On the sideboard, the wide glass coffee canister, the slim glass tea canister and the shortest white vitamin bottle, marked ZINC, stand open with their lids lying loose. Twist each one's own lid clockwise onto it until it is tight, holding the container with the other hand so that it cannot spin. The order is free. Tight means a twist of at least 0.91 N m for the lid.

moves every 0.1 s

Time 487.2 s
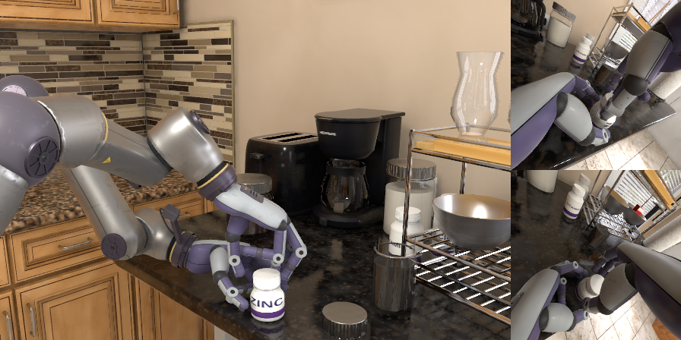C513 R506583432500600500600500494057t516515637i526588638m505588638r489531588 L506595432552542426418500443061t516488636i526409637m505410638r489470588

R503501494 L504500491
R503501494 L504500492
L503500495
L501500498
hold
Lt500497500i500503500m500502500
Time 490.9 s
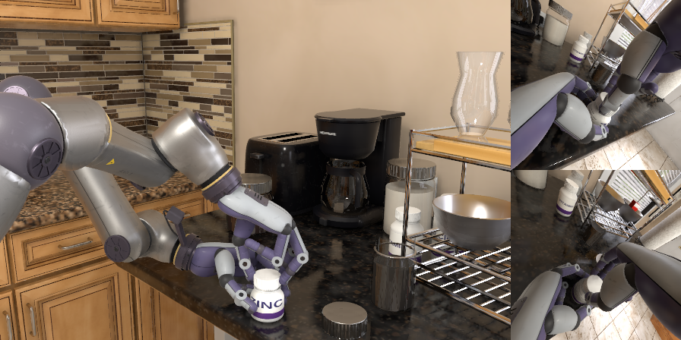C513 R508584430500600500599500487034t515526636i525576638m506578638r489528570 L508595429552542426418500443045t516480637i525418638m506418638r489472572

R500501499500513500500 L500502501
R500502499500509500500 L500502501
Rt507528491i499486496
hold
hold
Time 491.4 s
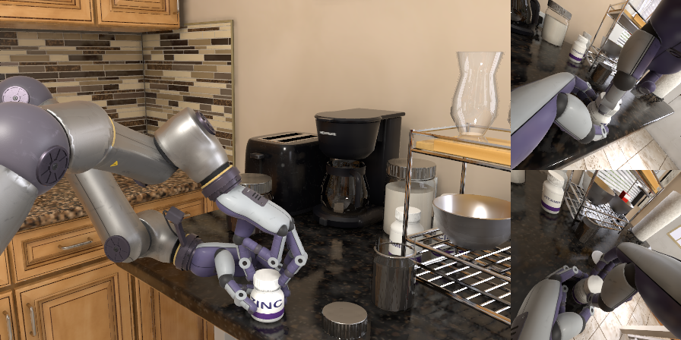C513 R508584430501600501597500475034t512526636i525575638m506579638r489528570 L508595429551542425417500444045t516480637i525418638m506418638r489472572

R499501499499509501500t509528491
R500501499499515501500 L499502501
R500502500500511501500
R500502499500505500500t511528492 Lt504469492m500515495r500500499
hold
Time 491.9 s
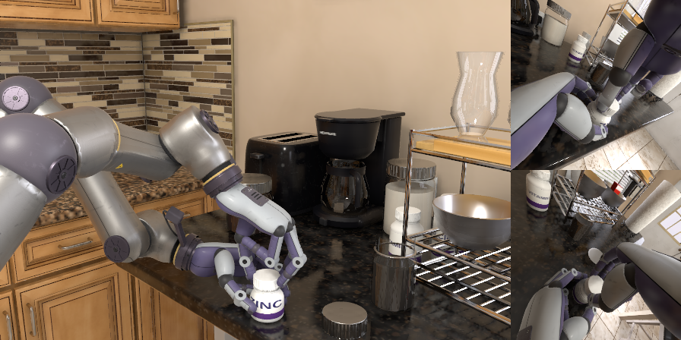C513 R508584430500600501593500462034t511526636i525574637m506579638r489528570 L508595429551542425417500444045t515480637i525418638m506417638r489472571

Rt513528491
R499501498500503501500
R499501499500509501500t514529491 L500502501
R500502499499514500500 L499502501
R499502499499511500500
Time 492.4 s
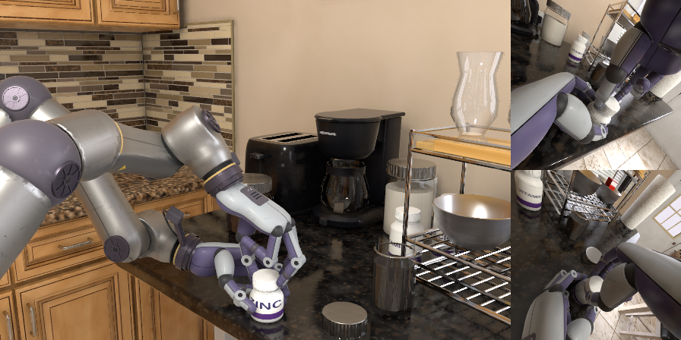C513 R508584430501600500589500454032t516528636i524573637m505579638r489528570 L507595429551542425417500444046t515480637i525418638m505417638r489472571

Rt508526492i499489497m500483494
R499502498500502501500
Lt506469492m500516495
R500502499500500501500
R500501499500496501500
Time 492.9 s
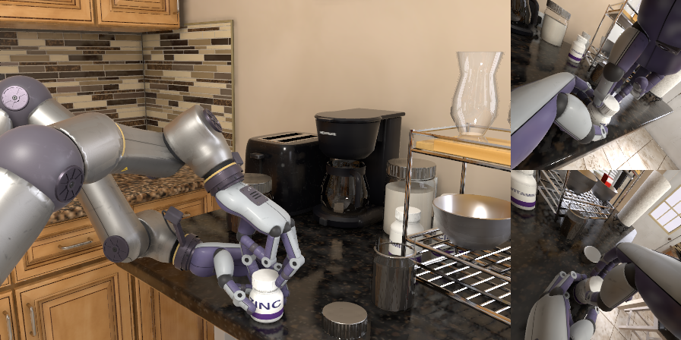C513 R508584430500600500587500452032t517527636i524573637m506579638r489528570 L507595429551542425417501444046t515480637i525418638m506417638r489472571

R499500499499492500500t506520495i499492498m500487496
R499500499499494500500t502507499i500497500m500496499 L500502501
Rt499500500i500501500m500501500
Rt499499500i500501500m500502500
Rt499499500i500502500m500502500
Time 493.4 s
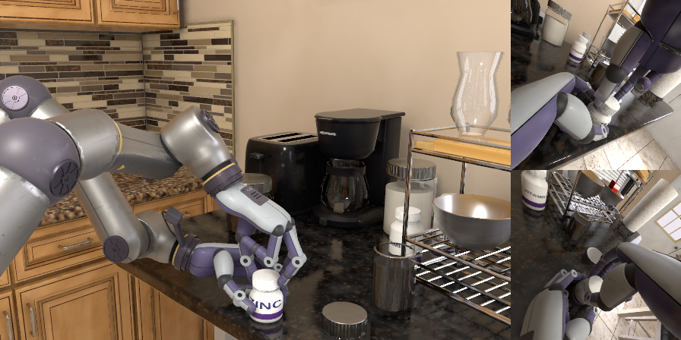C513 R508584430500600500591500459036t517525636i525575638m505581638r489528570 L507595429551542425418500443045t517480637i525418638m505418638r489472571

Rt499498500i500501500m500502500
R500499499t499494500i501505500m500505500r500500503
Rt499491500i501509500m500505500r500501509
Ri501510500m500502500r500501512
Rt500497500i500505500r500502511
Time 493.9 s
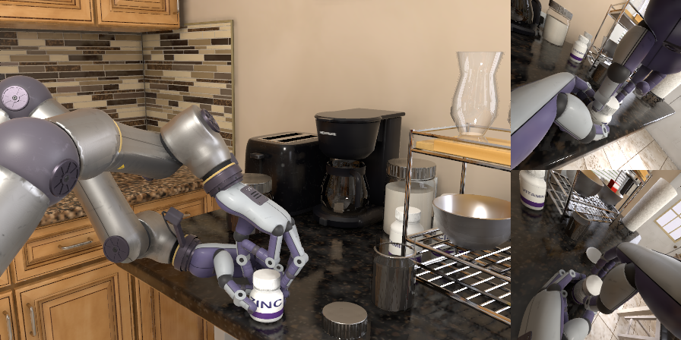C513 R508584430500600500591500459050t516518637i525583638m505586638r489528576 L507595429552542426418500443045t518480637i525418638m506418638r489472571

R500500500501499500500i500501500r500502508
R500499500501495500500r500501505
R500498500500490500500r500501503
R499498501499485500500t500501500
R499497501500482500500r500500501 Lt501468492m500514496
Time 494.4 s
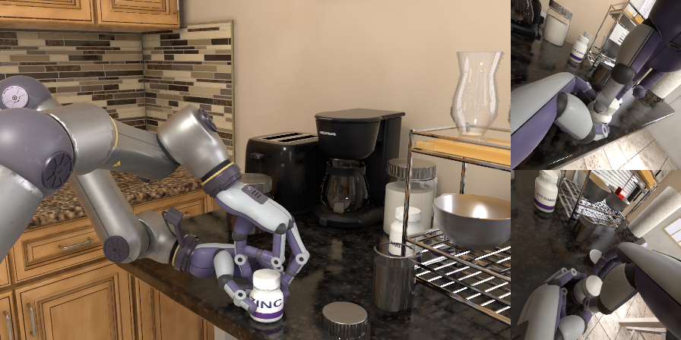C513 R508583430500600500596500472053t516517637i526586638m506586638r489531587 L507595429552542426418500443045t518480637i525418638m506418638r489472571

R499497500500481500500r500500501
R499497500500481500500
R499498500500483500500
R500498500501487500500
R500499500501493500500
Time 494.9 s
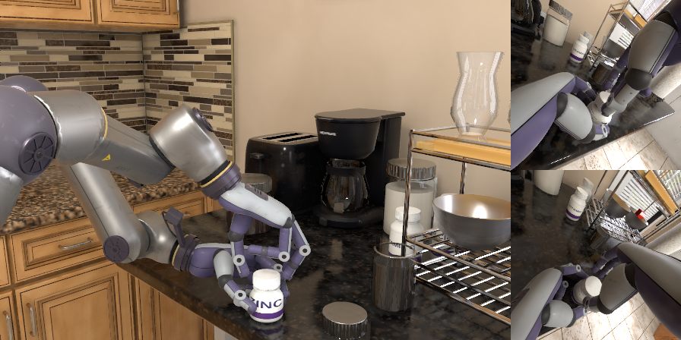C513 R507582430500600500600500503052t516517637i526586638m505586638r489531588 L507595429552542426418500443045t518480637i525418638m506418638r489472571

Lt500469492
R500500500500500500500
hold
R500499500
R500497499
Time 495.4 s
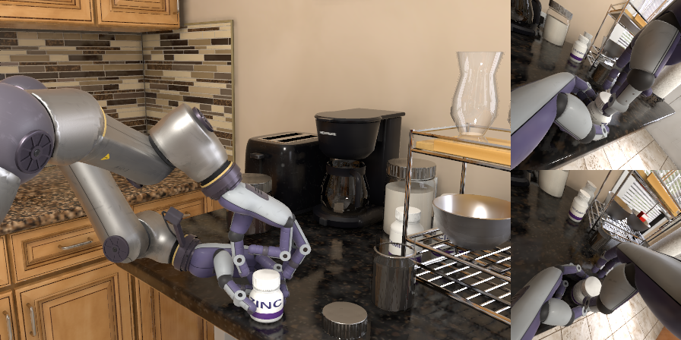C513 R507582430500600500600500505052t516517637i526586638m506586638r489531588 L507595429552542426418500443045t517480637i525418638m506418638r489472571

R500496498
R500497498
hold
hold
Rt500503500i500497500m500496499
Rt500505500i500495500m500494499
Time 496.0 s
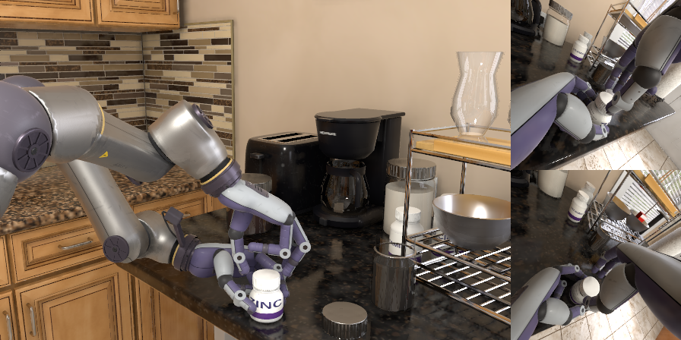C513 R507580429500600500600500505049t516519637i526584638m506583638r489531588 L507595429552542426418500443045t517480637i525418638m506418638r489472571

hold
Rt500504500i500495500m500495500
Rt500503500i500496500
Rt500503500
Rt500506499i500497499m500497499r500500499
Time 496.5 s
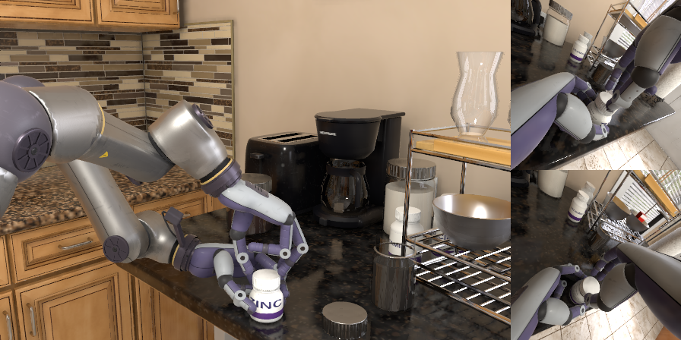C513 R507580429500600500600500505037t516524637i525578638m506577638r489531588 L507595429552542426418500443045t517480637i525418638m505418638r489472571

Rt500501500i500499500m500500501r500501500 Lt500469492i499515497
Rt500504500i500498500m500498500r500500499
R500501500t501510498i500495499m500495498r500499495
R500503500t500499500i500501500m500501500r500500501
R500505500r500500502
R500505500t499498502i500500501m500500502
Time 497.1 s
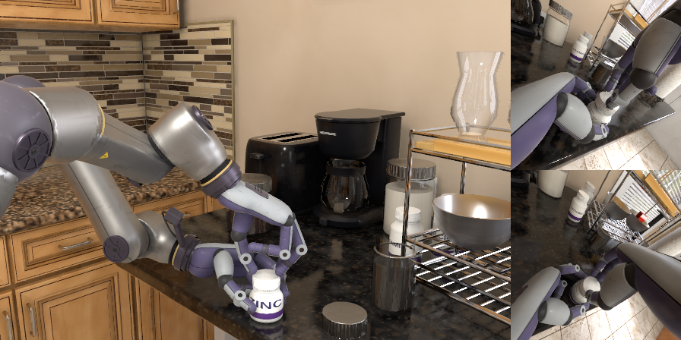C513 R507581429500600500600500505030t517528636i525576637m505573636r489531587 L507595429552542426418500443045t517480637i525418638m505418638r489472571

R500506500t500502501i500497501m500498502
Rt500505500i500496500
R499508500t500507500i499495500m500498501
R499509500i499494500m500497501
R499510500t500506500
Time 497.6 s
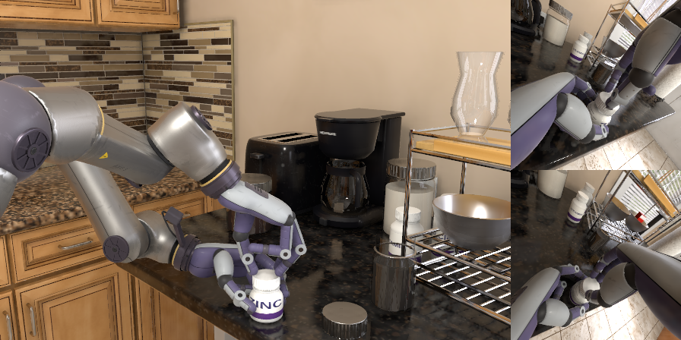C513 R507581429501600501600499505024t516530638i524570638m506572637r489531588 L507595429552542426418500443045t517480637i525418638m506418638r489472571

R499511500t500508499i499494500m500496501
R499512500t500509499i500499500m500496500
R498513500t500504499m500495500
R498514500
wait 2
R498508500t500501499i500503499m500501500
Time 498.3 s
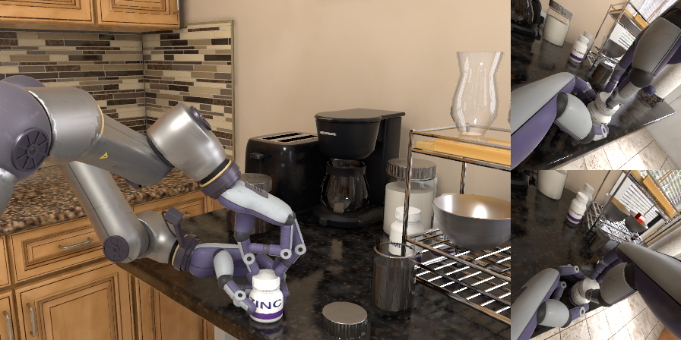C513 R508581429502600501600498505022t516531638i524568638m505571638r489531588 L507595429552542426418500443045t517480637i525418638m505418638r489472571

R498503500
R499500500t500494499i501508500m500506500
R499498500t500492499i501508500m500508500
Rt500493500m500509500 Lt499469492i499515497
Rt500497500m500503500
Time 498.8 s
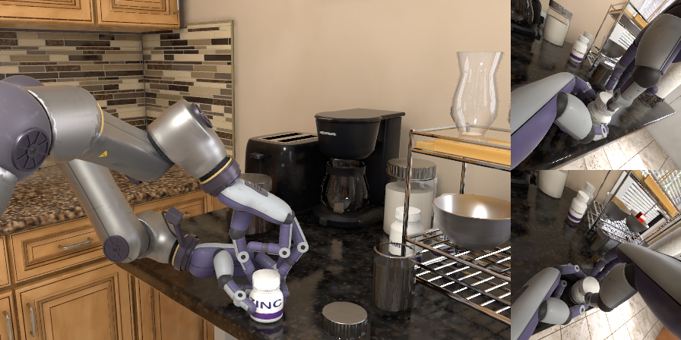C513 R507580429500600500600500505038t516525636i525578638m506580638r489531588 L507595429552542426418500443045t516480637i525418638m505418638r489472571

Rm500499500
hold
R501502500
R501505500
R500507500
R499507500t500502500i500498500m500498500
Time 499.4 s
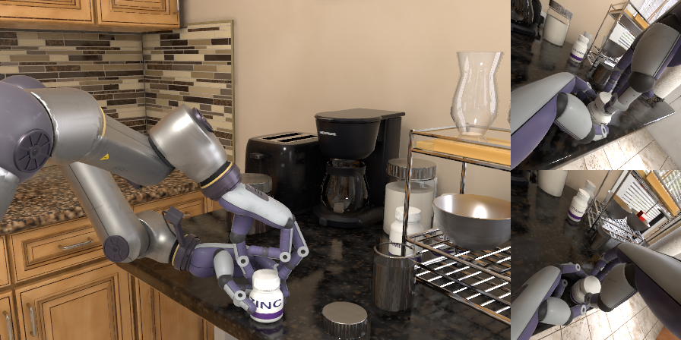C513 R507582429500600500600500505038t516524636i525578638m505578638r489531588 L507595429552542426418500443045t516480637i525418638m505418638r489472571

R500506500t501505500r500500499
R500506500t501507499m500497499r500499497
R500507500t501508499i500498500r500499496
R500508500t501509499i500497500m500496499r500499495
R500509500t500510498i500496499m500495499r500499496
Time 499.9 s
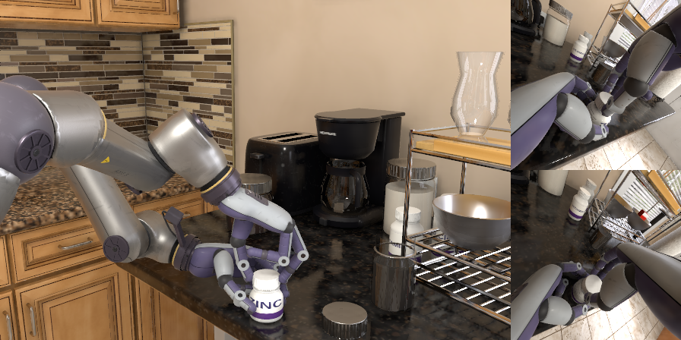C513 R507584429500600500600500505037t517525637i525578638m506578637r489529583 L507595429552542426418500443045t516480637i525418638m505418638r489472571

R500508500t500511498i500495499r500499496
R500507500t500512498i500494499m500493499r500500497
R500507500t500513497m500493498r500500497
hold
Rt500515497i500493499m500492498r500500498
Rt500516497r500500498
Rt500518496m500492498r500500498
Ri499492498m500491498r500499498
R500504500t501520495m500491497
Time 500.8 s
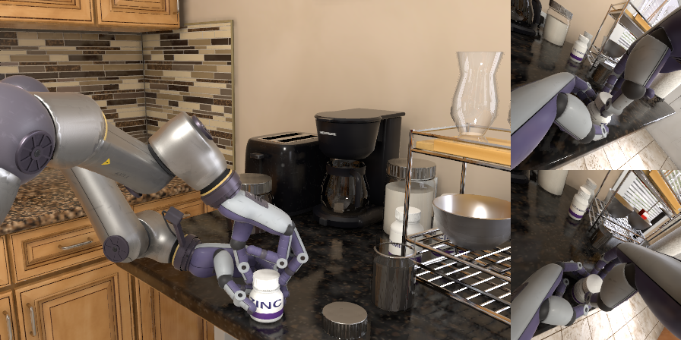C513 R507584430500600501600500505035t517525636i525577638m505577637r489529576 L507595429552542426418500443045t516480637i525418638m506418638r489472571

R500502500
Rt501522495i499491498m500490497r500500498
R500502500
Rt501523494i499490498m500489497r500500498
Rt501524493i499489497m500488496r500500498
Rt501525493i499488497m500487496r500500498
Rt501526493r500500498
Rt501520495i499491498m500490497
R500501500t500507499i500497500m500497499r500500501
R500500500t500499500i500501500m500501500
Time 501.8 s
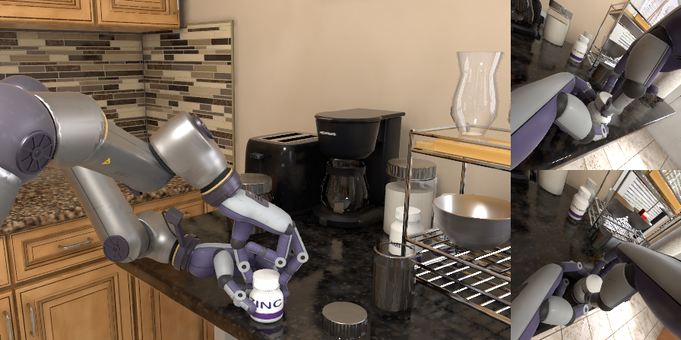C513 R507584430500600500600500505036t517525637i525578638m506578638r489528573 L507595429552542426418500443045t516480637i525418638m505418638r489472571

R500499500t500499500i500501500m500501500
R500497500t500499500i500502500m500502500
R500491500t500498500i500502500m500502500
R500485500t500497500i500503500m500503500
R500488500
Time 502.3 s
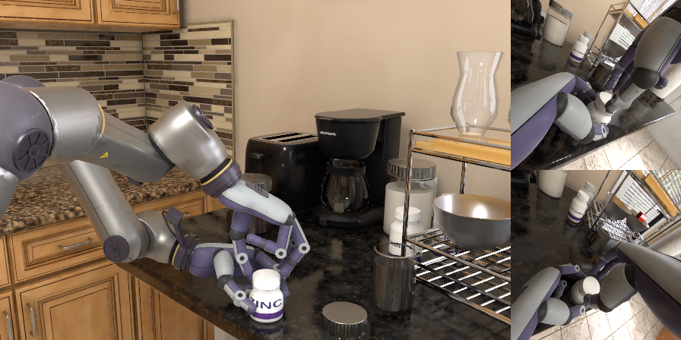C513 R507581430500600500600500505042t517522637i525581638m505581638r489528573 L507595429552542426418500443045t516480637i525418638m506418638r489472571

Rr500500506
Ri500501500r500501510
Rt500504500i500497500m500497500r500502514
Rt500505500i500495500m500495500
Rt500505500i500495500m500495500
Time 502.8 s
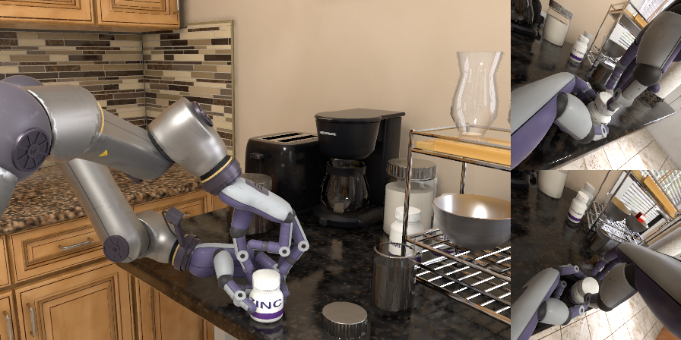C513 R507580429500600500600500505038t517524637i525578638m506579638r489530588 L507595429552542426418500443045t516480637i525418638m505418638r489472571

Rt500504500i500498500m500498500r500501501
Rt500512498i500494499m500494498r500500496
Rt500501500i500498500m500499500r500501500
Ri500501500r500500501
Ri500502500
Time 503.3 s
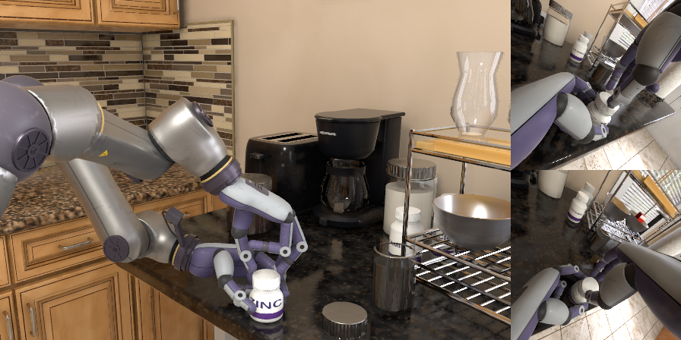C513 R507580429500600500600500505031t517528637i525576638m505576638r489531588 L507595429552542426418500443045t516480637i525418638m506418638r489472571

hold
R500503500
R500505500t500499500
R500506500
R500506500
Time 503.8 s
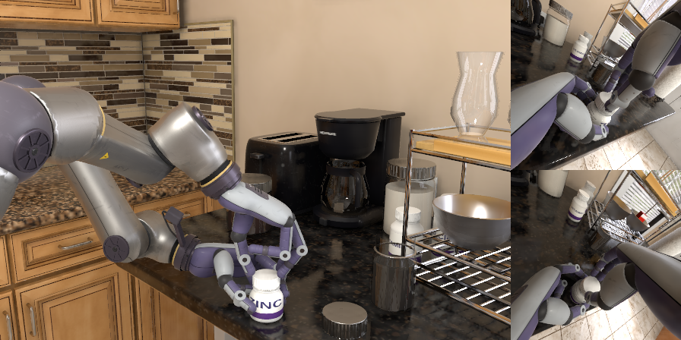C513 R507581429500600500600500505033t517527637i525576637m506576638r489531588 L507595429552542426418500443045t516480637i525418638m506418638r489472571

R500506501
R500507501
R500508500
R500509500i500501501
hold
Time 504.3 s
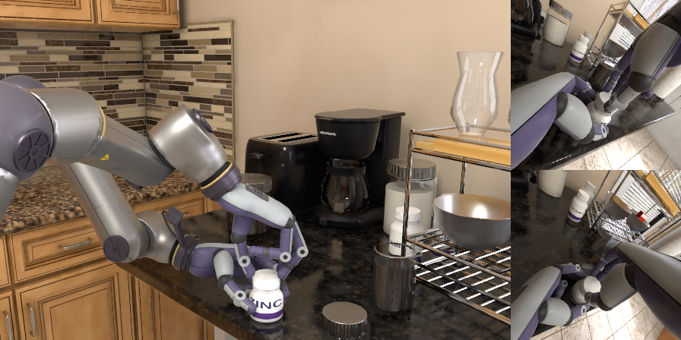C513 R507582430500600501600500505034t517526637i525576638m506576637r489531588 L507595429552542426418500443045t516480637i525418638m506418638r489472571

Rt500505499i500499500m500498500r500500498
Rt500508499i500497499r500499495
Rt500510499i500496499m500495499
Rt500507499i500497499m500496499
R500502500t500502500i500499500m500499500r500500502
R500500500t500499500i500501500m500501500r500501503
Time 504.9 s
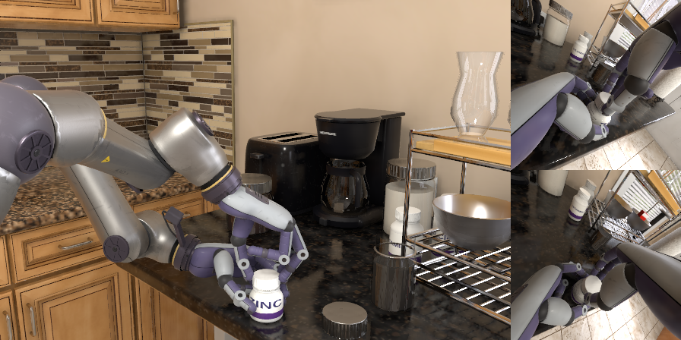C513 R507583430500600500600500505037t517524637i525578638m505578638r489530584 L507595429552542426418500443045t516480637i525418638m506418638r489472571

R500498500t500499500i500502500m500502500r500501503
R499495500500500499500t500498500i500502500m500502500
R499492501i500502500m500502500
R500491501i500502500
R500495501r500500501
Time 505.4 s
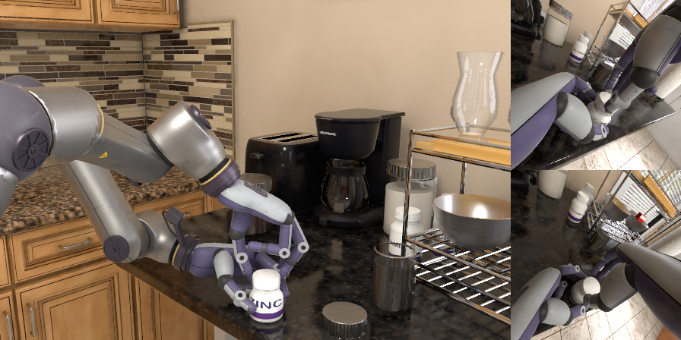C513 R507580430501600500600499505042t517522637i525580638m506581638r489531587 L507595429552542426418500443045t516480637i525418638m505418638r489472571

R500498500
Rt500501500
Rt500504500i500497500m500496500r500500501
Rt500506500i500495500m500494500
Rt500506500i500495500m500494500
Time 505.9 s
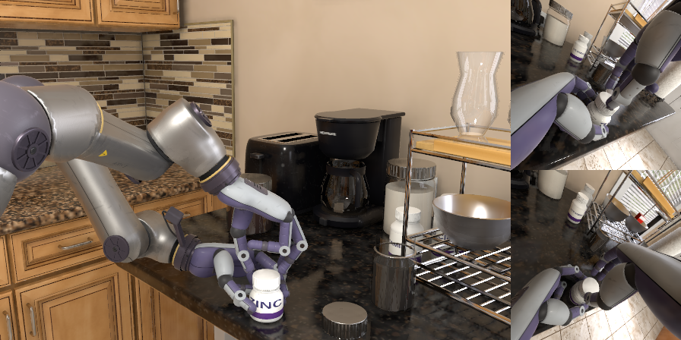C513 R507579430501600500600499505035t517526637i525578638m506577638r489530588 L507595429552542426418500443045t516480637i525418638m506418638r489472571

Rt499505500i500495500m500495500
Rt500504499i500498500m500497499r500500499 Lt500469492i500515497m500514497
Rt501512497i499494499m500493498r500499496
Rt500503499i500498499m500498499r500501500
Rt500506499i500496499m500496499r500500498
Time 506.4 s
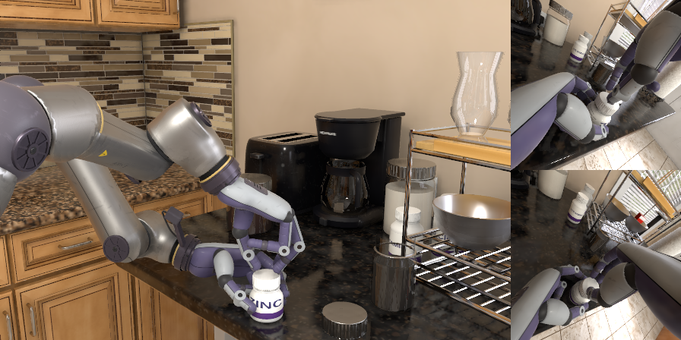C513 R507579430501600500600499505019t517535635i524572637m506570637r489531587 L507595429552542426418500443045t516480637i525418638m506418638r489472571

R500501500t499494502i500501501m500503501r500501502
R500504500t499495501
R500506500r500500502
R500506500t500498500
R500508501
